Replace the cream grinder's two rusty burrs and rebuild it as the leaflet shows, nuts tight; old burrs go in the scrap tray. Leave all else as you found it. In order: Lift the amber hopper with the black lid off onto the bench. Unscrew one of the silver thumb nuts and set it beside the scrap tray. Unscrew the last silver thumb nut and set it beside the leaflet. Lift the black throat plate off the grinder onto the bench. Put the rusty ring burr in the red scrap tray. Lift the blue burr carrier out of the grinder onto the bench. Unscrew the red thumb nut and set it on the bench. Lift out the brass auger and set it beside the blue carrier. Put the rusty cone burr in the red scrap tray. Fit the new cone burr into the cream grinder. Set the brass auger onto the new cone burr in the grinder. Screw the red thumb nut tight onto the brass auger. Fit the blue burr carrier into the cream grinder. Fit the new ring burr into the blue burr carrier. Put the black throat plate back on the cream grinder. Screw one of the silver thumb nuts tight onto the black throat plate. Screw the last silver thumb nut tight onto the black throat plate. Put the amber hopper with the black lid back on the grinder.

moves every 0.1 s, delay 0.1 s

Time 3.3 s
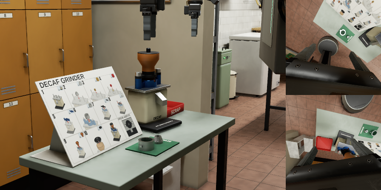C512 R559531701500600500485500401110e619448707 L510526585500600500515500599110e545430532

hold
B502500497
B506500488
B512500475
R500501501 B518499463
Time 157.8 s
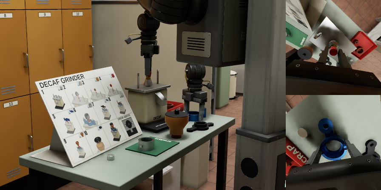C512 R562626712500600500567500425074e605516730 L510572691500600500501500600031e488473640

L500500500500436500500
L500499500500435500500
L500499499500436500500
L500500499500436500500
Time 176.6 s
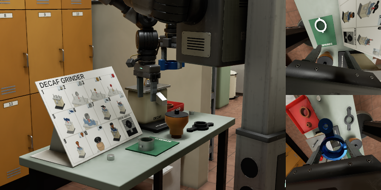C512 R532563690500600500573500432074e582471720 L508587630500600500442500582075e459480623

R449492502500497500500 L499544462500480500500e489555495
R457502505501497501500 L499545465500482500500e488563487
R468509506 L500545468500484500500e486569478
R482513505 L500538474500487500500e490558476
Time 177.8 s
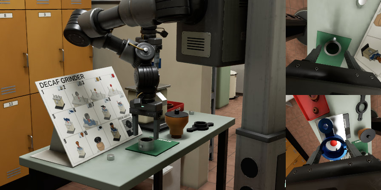C512 R510566691500600500576501435074e565474709 L507615609500600500416500555075e452519614

R501500500
hold
hold
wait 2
R500500499500499500500
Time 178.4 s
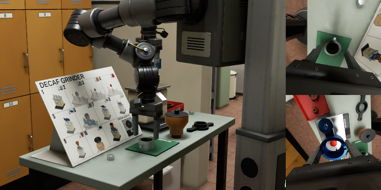C512 R510566692500600500576501435074e565474709 L507615609500600500416500555075e452519614

R500501499
R500503500
R500504500
R501505500
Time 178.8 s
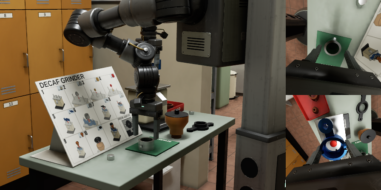C512 R510568692500600500577500436074e564475709 L507615609500600500416500555075e452519614

R501505500
R500505500
R500504499
R500504499
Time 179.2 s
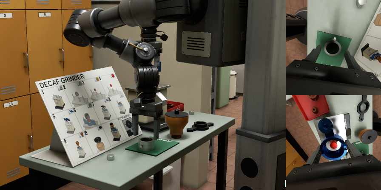C512 R510570692500600500577500436074e564477710 L507615609500600500416500555075e452519614

R501505499
R500505500
R500505500
R500505500
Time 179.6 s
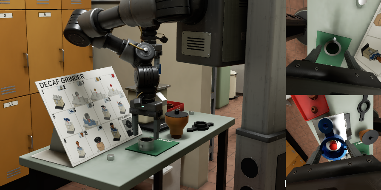C512 R510573691500600500577500436074e564479710 L507615609500600500416500555075e452519614

R501505500
R501505500
R501505500
R500505499
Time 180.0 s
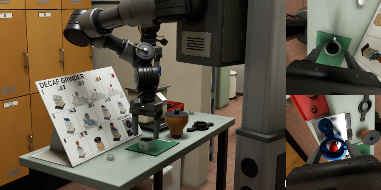C512 R510575692500600500577500436074e563480710 L507615609500600500416500555075e452519614

R500504499
R500504500
R500505500
R500505500
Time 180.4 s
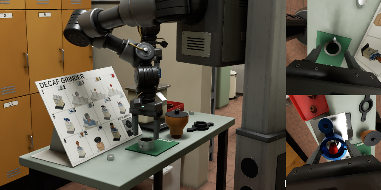C512 R510577692500600500577500436074e563482710 L507615609500600500416500555075e452519614

R500505499
R500505500
R500505500
R500504500
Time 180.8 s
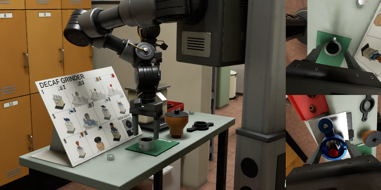C512 R510580692500600500577500436074e562484710 L507615609500600500416500555075e452519614

R501504499
R501505500
R501505500
R500505500
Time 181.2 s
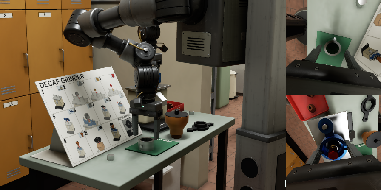C512 R510583692500600500577500436074e562486710 L507615609500600500416500555075e452519614

R500505500
hold
hold
hold
hold
